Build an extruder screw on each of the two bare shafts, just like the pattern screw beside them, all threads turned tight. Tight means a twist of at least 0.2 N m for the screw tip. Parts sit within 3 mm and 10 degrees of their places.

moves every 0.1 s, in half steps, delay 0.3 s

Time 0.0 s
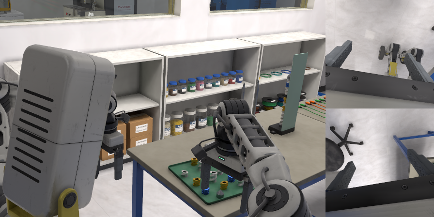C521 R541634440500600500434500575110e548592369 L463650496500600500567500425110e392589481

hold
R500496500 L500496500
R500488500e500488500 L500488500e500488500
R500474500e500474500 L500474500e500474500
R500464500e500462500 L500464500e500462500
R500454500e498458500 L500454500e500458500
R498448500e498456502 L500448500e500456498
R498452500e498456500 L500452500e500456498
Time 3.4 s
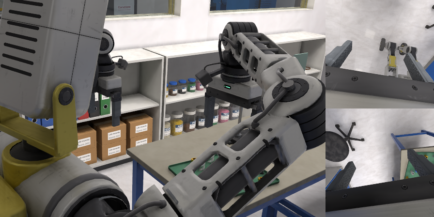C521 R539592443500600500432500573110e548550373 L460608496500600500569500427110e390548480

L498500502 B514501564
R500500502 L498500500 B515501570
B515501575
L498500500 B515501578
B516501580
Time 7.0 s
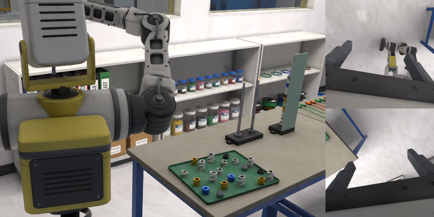C521 R420592558500600500406500467110e488550538 L340609507500600500594500533110e327548436

B567504558
B564503555
B560503551
B555502547
B548502542
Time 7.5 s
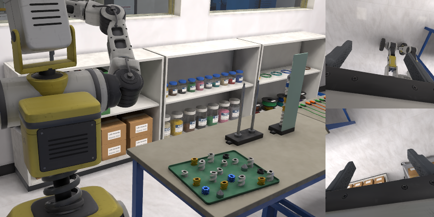C521 R380593583500600500415500447110e451550578 L312609516500600500585500553110e315548444

B541501536
R502498498 B533501529
L502498500 B524501521
R502498500 B515500513
R504498500 L502498500 B507500506
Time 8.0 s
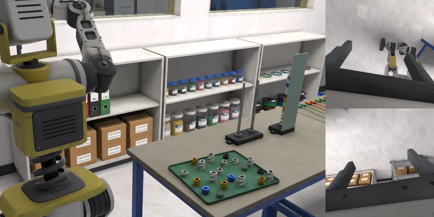C521 R350592595500600500424500435110e421550601 L293609518500600500576500565110e307548447

hold
hold
hold
hold
R500500500
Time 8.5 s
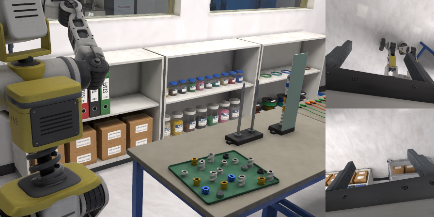C521 R345592596500600500426500433110e416550604 L290608518500600500574500567110e306548448

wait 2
B501500499
B504500496
B508500492
B513500487
B518500481
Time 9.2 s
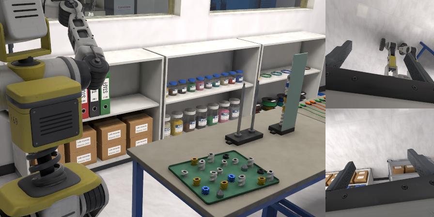C521 R345592596500600500425500433110e416550604 L290608519500600500574500567110e306548448

B523499476
R500502502 B528499472
B532499468
L500500502 B536499464
R500500502 L500500502 B540499460
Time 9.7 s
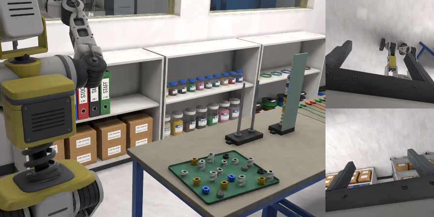C521 R346592610500600500421500439110e417550612 L285608536500600500579500561110e295548465

B544498456
B548498451
B552497447
L500500502 B555497444
B558497442
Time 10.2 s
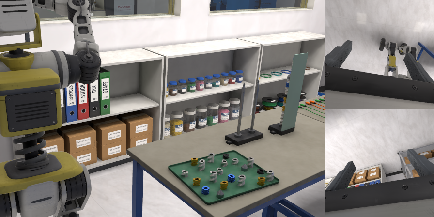C521 R350592633500600500413500451110e420550624 L279608569500600500587500550110e281548493

B561497439
B564496435
B566496432
L502500502 B568496431
R502500500 B570495429
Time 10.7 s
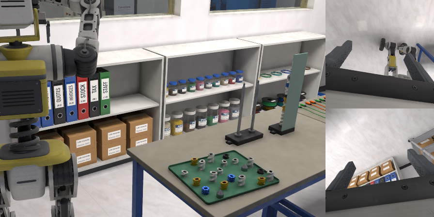C521 R364592673500600500404500473110e431550648 L279608628500600500596500527110e262548559

B572495427
B573495426
B574495425
B575495424
B575495424
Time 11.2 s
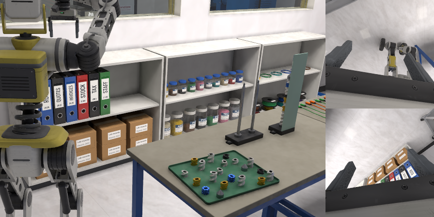C521 R390592711500600500400500500110e448550670 L297609691500600500600500500110e262548628

B575495424
B575494424
B575494424
B574495425
B572495426
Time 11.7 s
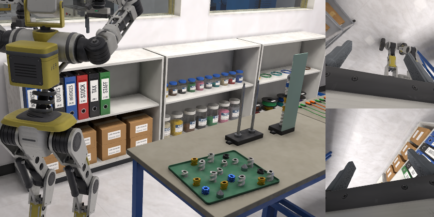C521 R424592740500600500403500526110e467550684 L329609744500600500597500474110e276548686

B571495427
B570496429
B568496432
B565496434
B562496436
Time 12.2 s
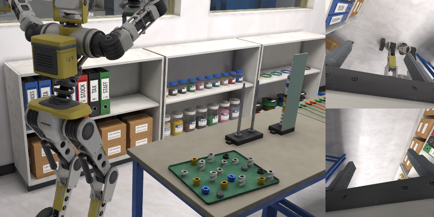C521 R468592760500600500414500552110e493550694 L378609790500600500586500449110e311548750

B560497439
B557497442
B554497445
B551498449
B547498453
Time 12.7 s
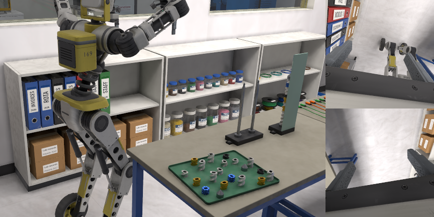C521 R509592767500600500429500571110e518550697 L429609818500600500571500430110e355548796

L498500500 B543498456
B539499460
B535499465
B530499470
R498500500 L498500500 B525499474
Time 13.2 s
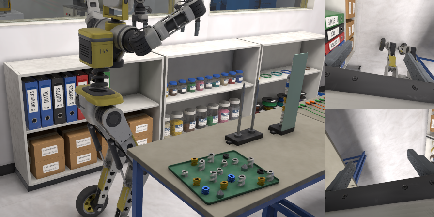C521 R543592765500600500445500583110e540550694 L474609831500600500556500417110e402548826

B521500478
B517500483
R498500502 L498500500 B512500488
L498500500 B507500492
R498498500
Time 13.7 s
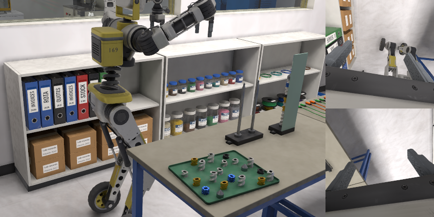C521 R558592762500600500452500588110e548550692 L495609834500600500548500412110e421548835

hold
hold
hold
hold
hold
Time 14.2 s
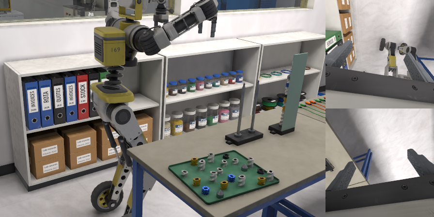C521 R561592762500600500454500589110e551550692 L499609835500600500547500412110e427548837

B502500495
B505500486
B509500476
B512500468
R502500498 L502500500 B515499460
B518499451
L502500498 B521499444
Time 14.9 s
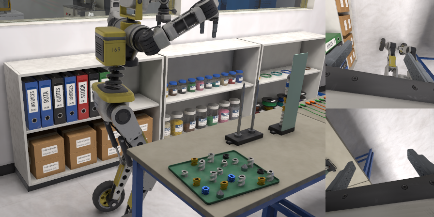C521 R565592758500600500458500591110e551550687 L507609833500600500542500409110e437548840

B523499438
L502500500 B525498432
B527498427
L502500498 B529498423
B529498421
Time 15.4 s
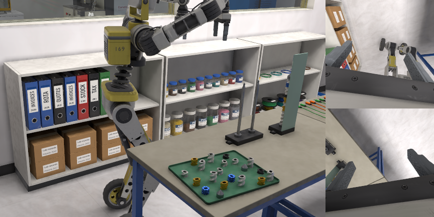C521 R578592740500600500475500597110e553550674 L535609825500600500525500403110e465548844

R500500498 B530498419
B530498418
B530498419
B529498421
B529498423
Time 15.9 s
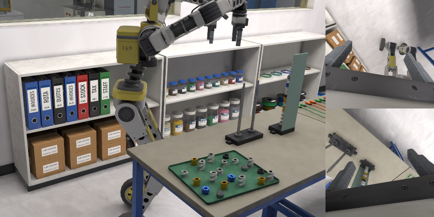C521 R593592708500600500504500600110e549550652 L576609802500600500497500400110e515548840

B527498426
B526498431
B524498436
R500500502 B521499443
B518499450
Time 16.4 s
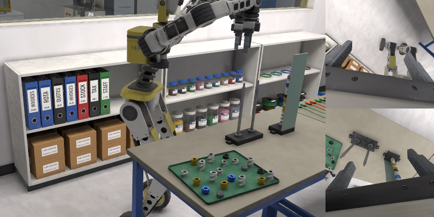C521 R598592669500600500535500594110e538550628 L612609764500600500465500406110e569548817

B515499458
L498500502 B513500466
B509500475
B506500484
R500500504 L500500504 B503500493
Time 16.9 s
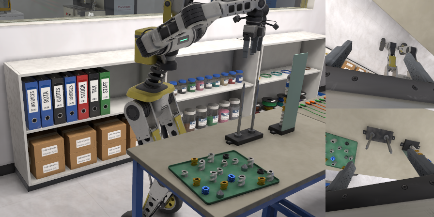C521 R595592646500600500553500585110e529550618 L626609736500600500448500415110e593548798

hold
R502500502 L500500502
hold
hold
hold
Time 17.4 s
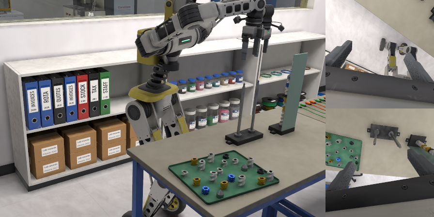C521 R594592641500600500556500583110e527550617 L629609730500600500444500417110e597548795

hold
R500500500500544500500
R500500500500588500500
R500500500500604500500
R498500496500598500500e490480508
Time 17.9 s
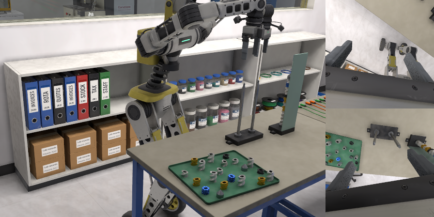C521 R594592641500600500566500575110e527550617 L629609730500600500444500417110e597548795

R483500472504570502500
R469500445508540502500
R454502421510530500500
R448502411508532500500
R448500411504536500500e435506461
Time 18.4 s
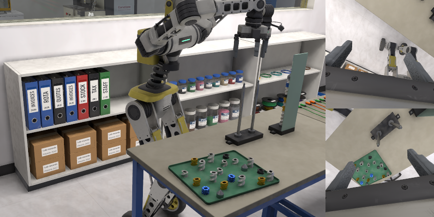C521 R592592637499600502599500515110e525547617 L629609730500600500444500417110e597548795

R452500415500536500500e441504471
R454500419500538500500e446506475
R454502421500538500500
R457502425502538500500
R459502427504538500500
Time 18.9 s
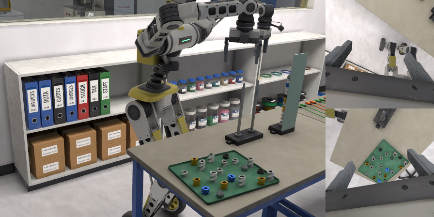C521 R579593614502600506598500483110e508550606 L629609730500600500444500417110e597548795

R461502429506538498500
R461500431508536496500
R463500433510534494500
R465500435510534492500e460514491
R465502439512534490500e458516491
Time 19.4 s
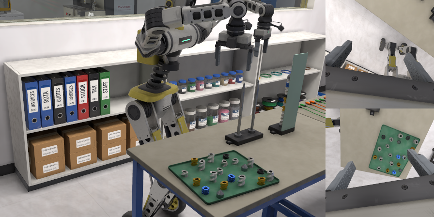C521 R567593594506599510586500449110e496554600 L629609730500600500444500417110e597548795

R467500441514532486500e458520491
R467502439514532484500
R467500439514530482500
R469500441514530480500
R469500441514528480500
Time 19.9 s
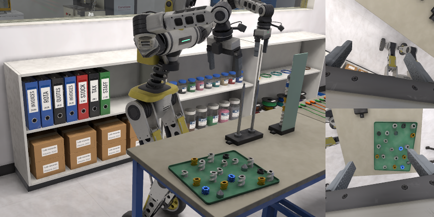C521 R557593575522596518563500423110e482560596 L629609730500600500444500417110e597548795

R469500441512528478500
R467502439512528476500
R465500437512526476500
R465500435510526476500
R467500437506524478500
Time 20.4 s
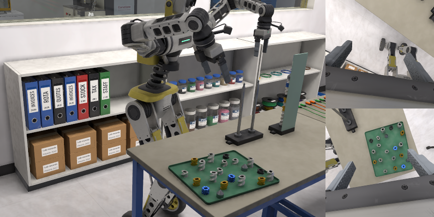C521 R548594559546586520540500409110e472568595 L629609730500600500444500417110e597548795

R469500441504520482500
R475500450502516488500
R481502462502510494500
R490500480
R498500494500502500500
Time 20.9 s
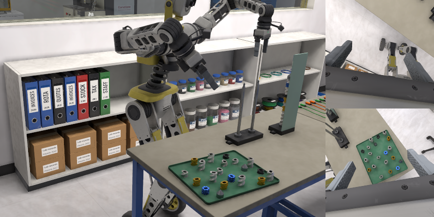C521 R539594543564575514521500402110e468573594 L629609730500600500444500417110e597548795

R500500500
hold
R500502502500500500460
R504516508500504500460
R508534518500512500460e456518509
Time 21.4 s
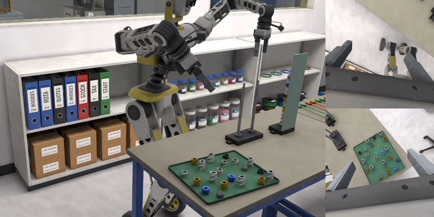C521 R538594540566575513519500402110e469573594 L629609730500600500444500417110e597548795

R511554528500520502466
R513568534500524504500
R515572536500528508500
R515572536500530514500
R515568534500532516500
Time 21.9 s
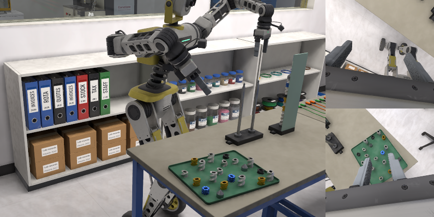C521 R540604546565576504506500400035e458579596 L629609730500600500444500417110e597548795

R513566532502532514500
R511564532502532514500
R511564532504534512500
R513564532504534508500
R513566532502534506500
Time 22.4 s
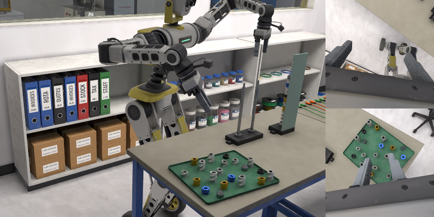C521 R544623555553584487477500403035e453585598 L629609730500600500444500417110e597548795

R513566532502536504500
R513566532500536500500
R513566532498536496500
R515566532496536492500e518510490
R515564534492534490500e526512488
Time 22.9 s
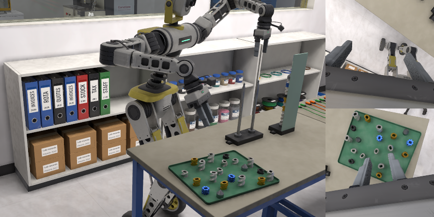C521 R548641563543586472447499415035e455585597 L629609730500600500444500417110e597548795

R515564536490532490500
R517564538488532488500
R517566538488532488500
R517560540488528488500
R517552538490522490500
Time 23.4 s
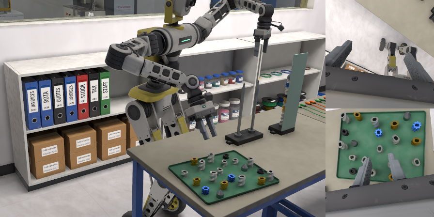C521 R551659573538580453423499436035e464588593 L629609730500600500444500417110e597548795

R513538530496516496500
R508524520498510498500
R504512510
R500506504500502500500
R500500500
